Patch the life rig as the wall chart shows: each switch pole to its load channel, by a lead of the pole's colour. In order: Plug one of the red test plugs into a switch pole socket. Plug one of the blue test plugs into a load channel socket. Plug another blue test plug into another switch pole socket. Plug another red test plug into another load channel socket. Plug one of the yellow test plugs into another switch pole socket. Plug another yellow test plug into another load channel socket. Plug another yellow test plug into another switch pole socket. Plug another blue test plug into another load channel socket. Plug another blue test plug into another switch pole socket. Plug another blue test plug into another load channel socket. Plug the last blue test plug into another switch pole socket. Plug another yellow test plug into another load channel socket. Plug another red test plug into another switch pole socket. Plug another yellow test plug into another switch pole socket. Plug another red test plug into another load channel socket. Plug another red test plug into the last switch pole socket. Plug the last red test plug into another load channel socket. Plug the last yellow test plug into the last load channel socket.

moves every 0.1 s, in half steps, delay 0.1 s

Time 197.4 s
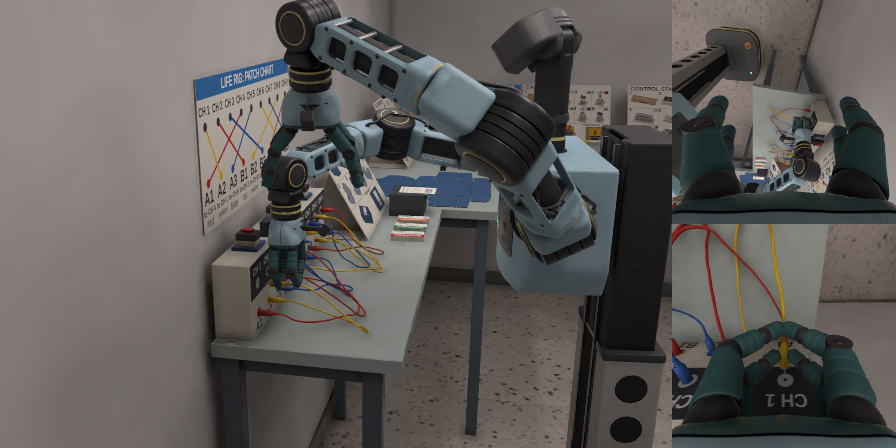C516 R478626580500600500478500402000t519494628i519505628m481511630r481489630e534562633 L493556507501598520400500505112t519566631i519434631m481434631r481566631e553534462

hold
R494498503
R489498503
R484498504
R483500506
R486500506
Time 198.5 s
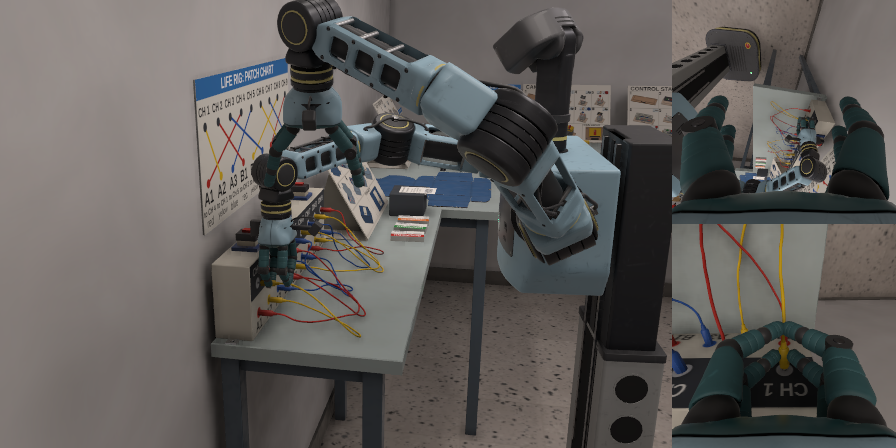C516 R473626581501600500478500402000t519494628i519505628m481511630r481489630e533565628 L494555507501598520400500505112t519566631i519434631m481434631r481566631e553534462

R483500508
R484502507
R489502506
hold
hold
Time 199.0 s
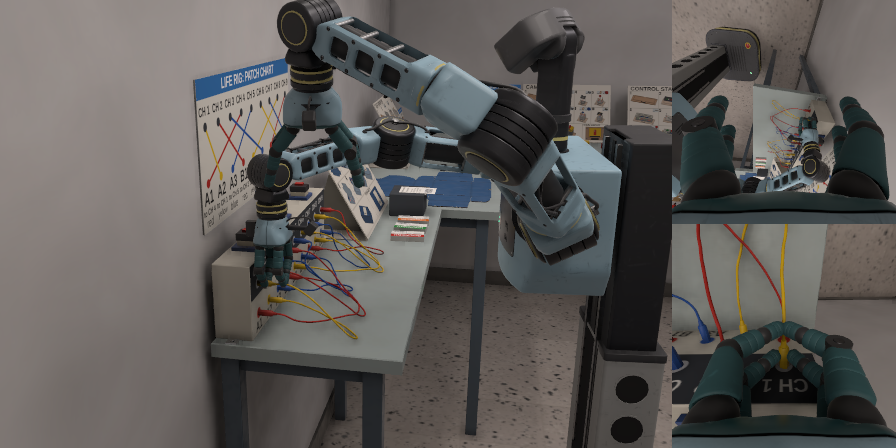C516 R471626581501600500479500402000t519494628i519505628m481511630r481489630e532566626 L494555507501598520400500505112t519566631i519434631m481434631r481566631e553534462

hold
R497500503r500528484
R501498501t500508496i500486492m500480489r500521489
Rt500497501i500501500m500495497r500506497
R501498501500498500500t500489503i500512503m500507501r500494501
Rt500488503i500514503m500508501r500493501
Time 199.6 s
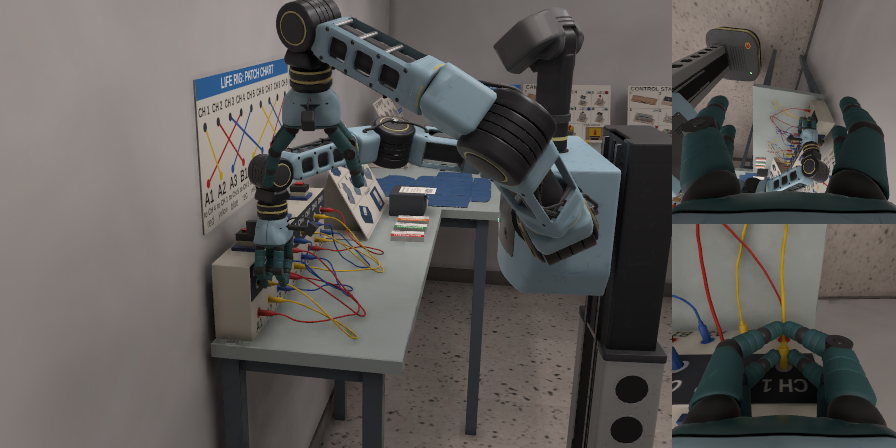C516 R471626581501600500478500402000t519492629i519506628m481511630r481488630e532565627 L493556507501598520400500505112t519566631i519434631m481434631r481566631e553534462

Rm500508502r500493501
Rm500504501
R506494503t500499500i500502501r500499500
R511480503e501486501
R516460502t500494500i500506500m500506500r500494500e506472506
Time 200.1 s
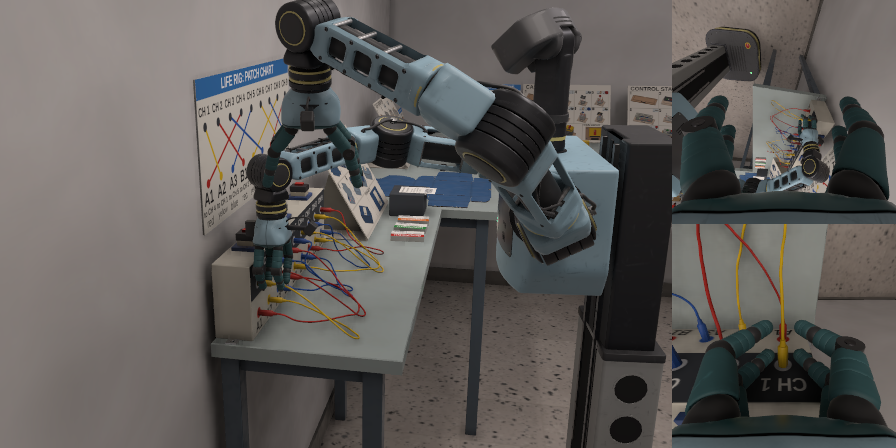C516 R471626581501600500479500402022t519481631i519519631m481519631r481481631e532565627 L493555507501598520400500505112t519566631i519434631m481434631r481566631e553534462

R527430499t500482500i500518500m500518500r500482500
R541406496500500503500t500477500i500523500m500523500r500477500
R569398494
R600402494e531434557
R617414494e535436558
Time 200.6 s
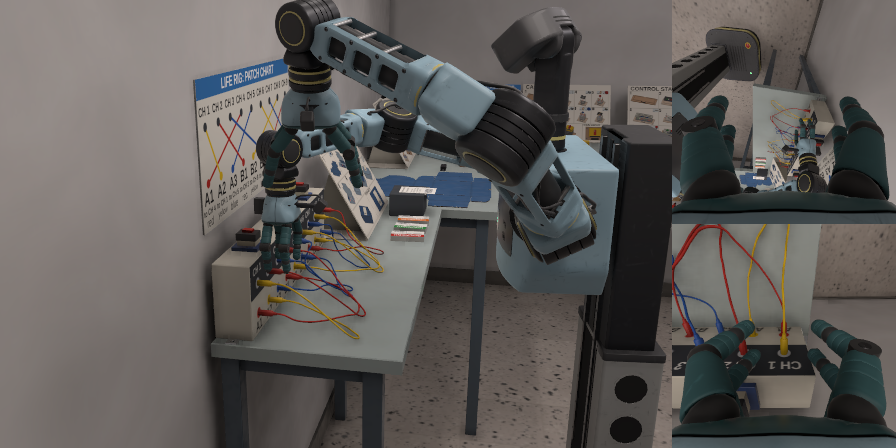C516 R479611580499600500479500402066t519458631i519540631m481540632r481460631e536553634 L493556507501598520400500505112t519566631i519434631m481434631r481566631e553534462

R622428495e536444551
R608442495
R591454495
R565466498
R547478499
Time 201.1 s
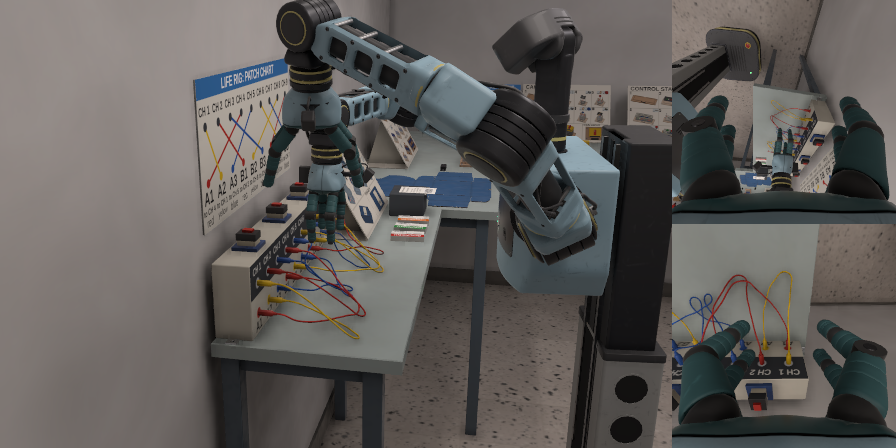C516 R500597578498600500479499402069t519457631i519542631m481542631r481457631e543544644 L493555507501598520400500505112t519566631i519434631m481434631r481566631e553534462

R527488502
hold
R507498501
hold
hold
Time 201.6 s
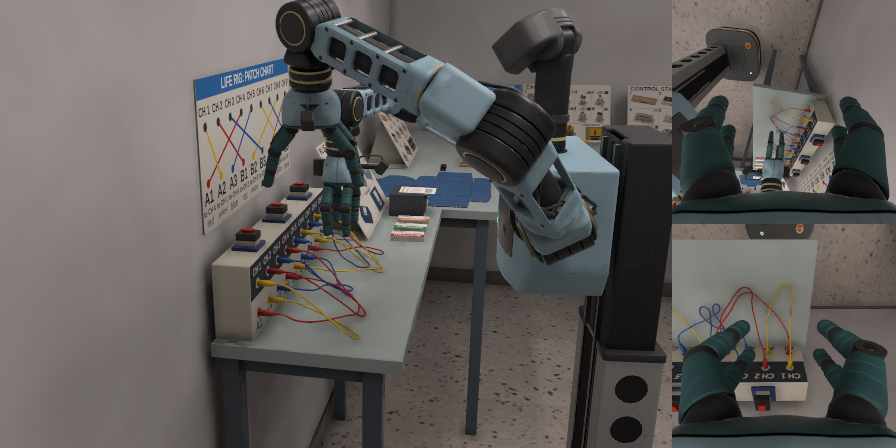C516 R504596578499600500479500402070t519457631i519542631m481542631r481457631e544544645 L493555507501598520400500505112t519566631i519434631m481434631r481566631e553534462

hold
hold
hold
hold
hold
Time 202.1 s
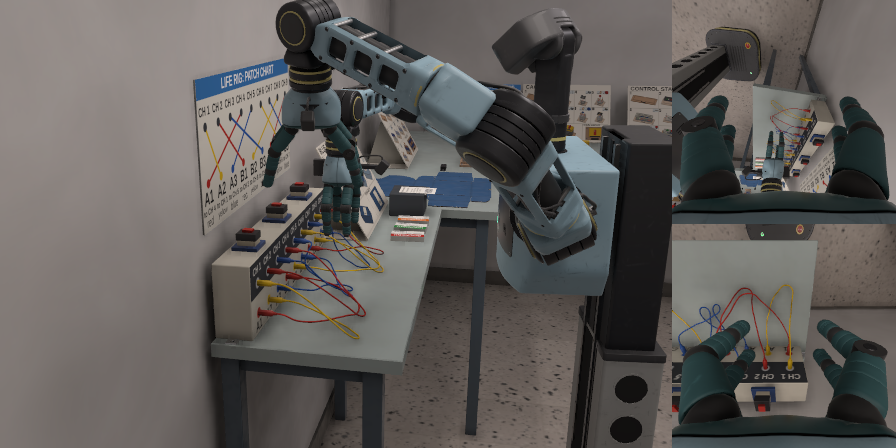C516 R505596578499600500479500402070t519457631i519542631m481542631r481457631e544544644 L493555507501598520400500505112t519566631i519434631m481434631r481566631e553534462

hold
hold
hold
hold
hold
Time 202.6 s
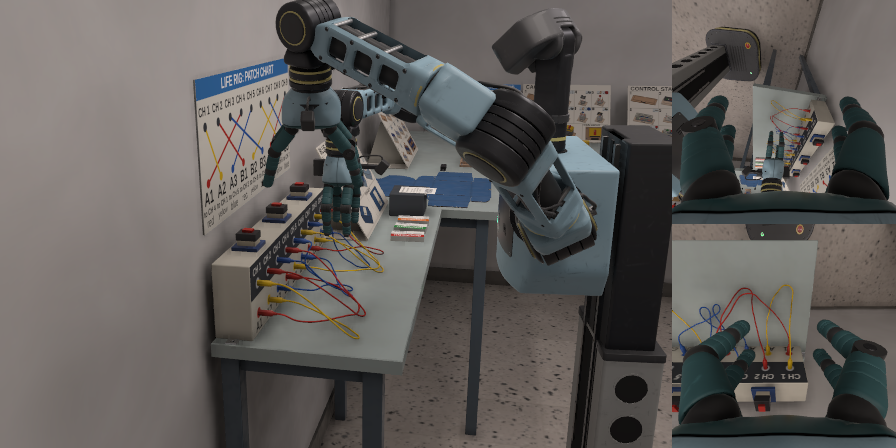C516 R505596578499600500479500402070t519457631i519542631m481542631r481457631e544544644 L493555507501598520400500505112t519566631i519434631m481434631r481566631e553534462

done
